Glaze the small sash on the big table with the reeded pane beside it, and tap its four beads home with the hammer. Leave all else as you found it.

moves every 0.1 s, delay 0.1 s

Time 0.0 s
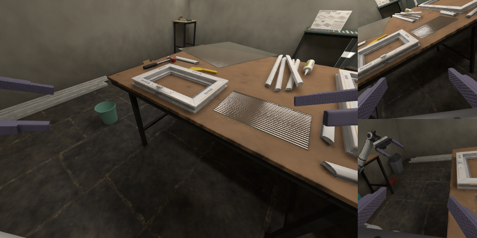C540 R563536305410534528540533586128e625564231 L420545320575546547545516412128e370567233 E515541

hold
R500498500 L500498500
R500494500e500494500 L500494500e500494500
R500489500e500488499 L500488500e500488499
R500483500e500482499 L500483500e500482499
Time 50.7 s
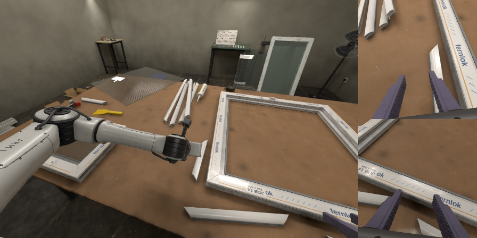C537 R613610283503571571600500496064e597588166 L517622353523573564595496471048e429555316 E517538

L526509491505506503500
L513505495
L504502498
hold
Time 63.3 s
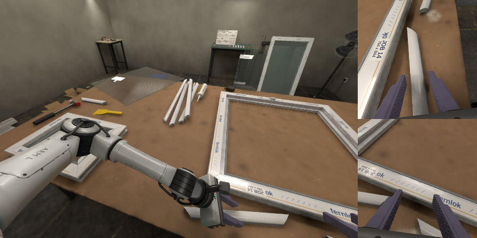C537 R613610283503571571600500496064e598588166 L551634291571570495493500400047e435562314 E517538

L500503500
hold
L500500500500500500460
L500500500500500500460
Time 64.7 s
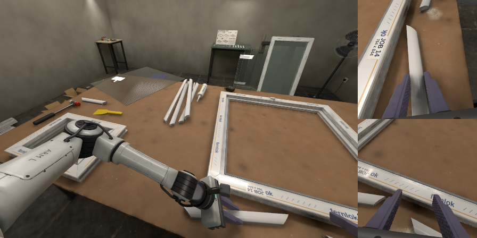C537 R621609283505571570600500493064e600587167 L551633291571570495493500400029e435562314 E517538

R544496498500504500500 L492464509500496501500
R541497498500504500500 L484461519500492500500e479476504
R531497499 L472473533500487500500e466483499
R522498500500502500500 L463487544500483499500e457494492
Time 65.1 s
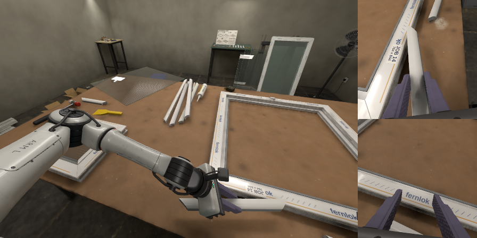C537 R638608282508571570599500489064e604585170 L544619300570571504505500400029e426553316 E517538

R511499500 L458494549500481499500e454499487
L456495549500480500500e457498485
L455495548500479500500e462497484
L455495548501479500500e465498483
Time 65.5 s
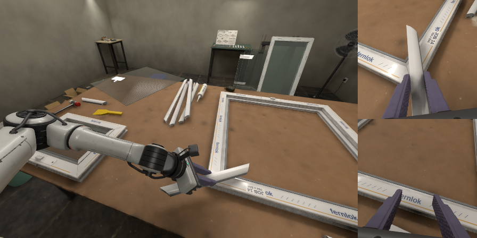C537 R641608282508571570599501488064e605584170 L522616324566570527538500408029e407552309 E517538

L454496546500479500500e469496483
L452497546500479500500e470496482
L451497545501478500500e475496483
L449498543501478500500e479495484
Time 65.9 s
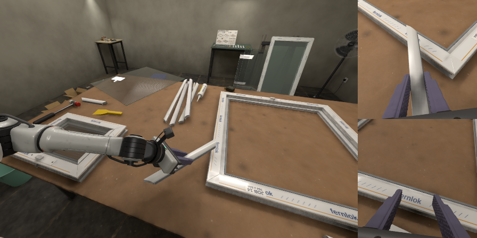C537 R641608282509571570599501487064e605584170 L501615343554570547566500425029e394550302 E517538

L448497541500478500500
L446498539500477500500
L444498536501476500500
L442498534501476500500
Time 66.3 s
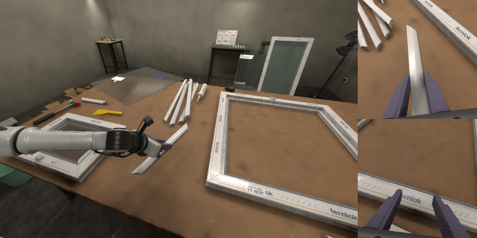C537 R641608282508571570599501487064e605584170 L480614358538570561585500448029e385549294 E517538

L440498531500476500500e488494488
L439499527500476500500e489492489
L438499523501475501500
L436499519501475501500
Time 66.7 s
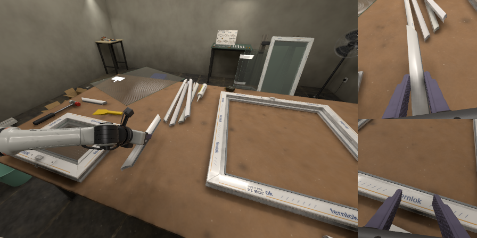C537 R641608282509571570599500487064e605584170 L454613370513569571598500482029e380546289 E517538

L434499515501475500500
L433500510500475500500
L433500506500475501500
L434501502500475501500
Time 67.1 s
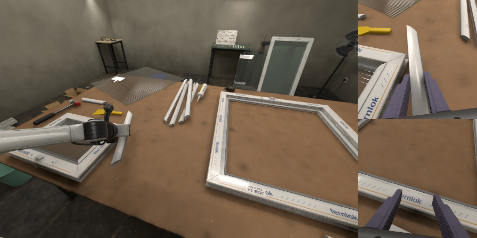C537 R641608282509571570599500487064e605584170 L421613375483569570597500524029e376545284 E517538

L434501499501475501500
L433501495501475500500
L434501491501476500500
L434502488500476501500
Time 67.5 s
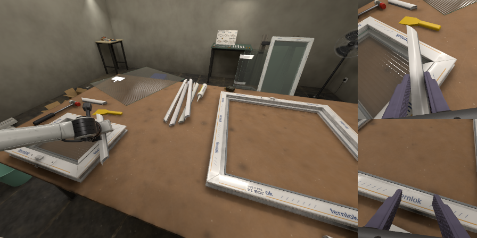C537 R641608282509571570599501487064e605584170 L395614373461568562584499554029e373543279 E517538

L435503485500476501500
L436503484500477501500
L437504482500477500500
L438504481500477500500
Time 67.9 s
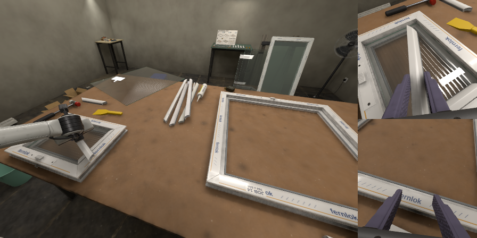C537 R641608282509571570599501487064e605584170 L367615366442568544560500580029e371542276 E517538

L442504481500478501500
L448504482500481501500
L460503486501485501500
L472501491501490501500
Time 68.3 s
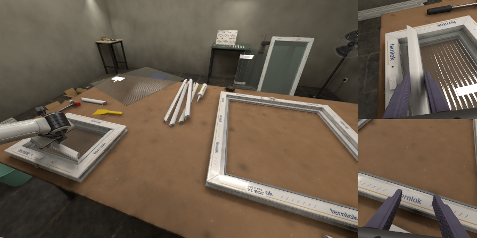C537 R641608282509571570599500487064e605584170 L345617358431568526535500594029e371542275 E517538

L486501495500495500500
hold
hold
hold
L501505499
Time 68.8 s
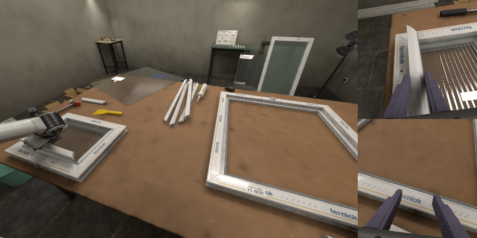C537 R641608282509571570599500487064e605584170 L341617357430568523530500595029e371542275 E517538

L501510498
L501513499
L501512500
L501511500
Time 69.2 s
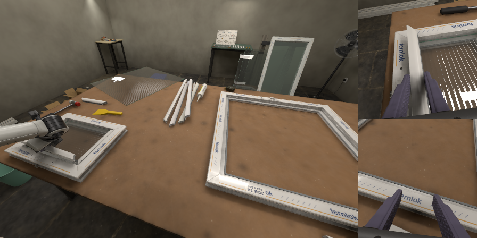C537 R641608282509571570599500487064e605584170 L341622357430568523530500595029e372544276 E517538

L501509499
L505506496
L508502494
L505501495500500499500
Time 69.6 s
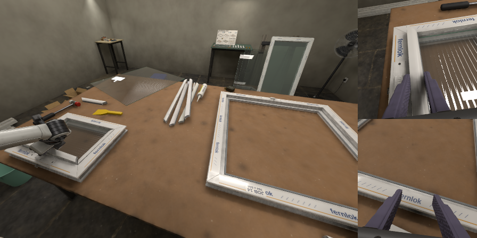C537 R641608282509571570599500487064e605584170 L343625356430568523531500595029e372544276 E517538

L502503498499500498500
L502505499498500497500
L502504499498500497500
L501502499
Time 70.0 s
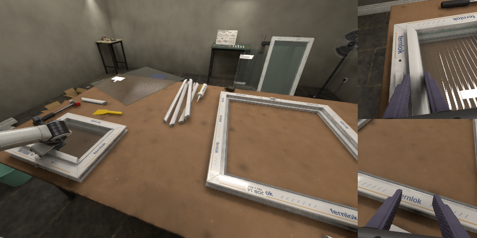C537 R641608282509571570599500487064e605584170 L343626355431569522530499595029e372544276 E517538

L500501499499500499510
L500501500500500499506
hold
hold
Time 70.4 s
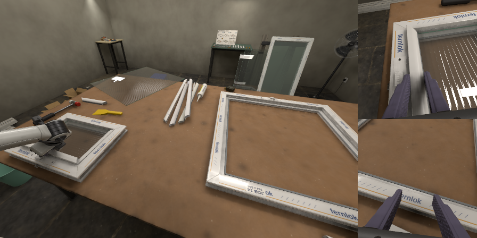C537 R641608282509571570599500487064e605584170 L343627355432570522530499595035e372544276 E517538

hold
hold
L500499500
L500492500
L500484500500500500506
